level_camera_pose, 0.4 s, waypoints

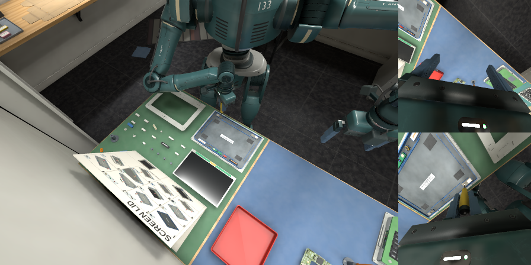R 78 702 512, 0 100 0, -43 0 90, 19. L 412 510 231, 0 100 0, 97 0 -23, 110. Base. Camera 802, -4 88 47, 100 4 0
R519676378500600500457500590019 L603628308500600500597500477110 B500500500

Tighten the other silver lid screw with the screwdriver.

R520675378500600500423500564000
